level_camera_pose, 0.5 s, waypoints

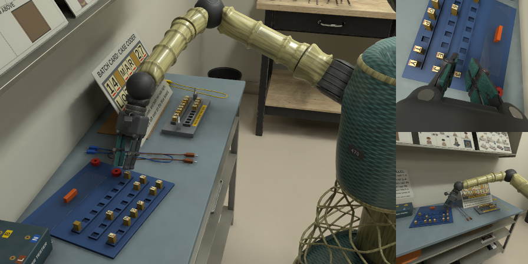R -215 861 1224, -22 85 -47, -91 0 42, 26. Base. Camera 939, 0 52 85, 100 -1 0
R446715556478585453409500542026 B500500500

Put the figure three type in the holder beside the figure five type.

R447723556477584451409500542026
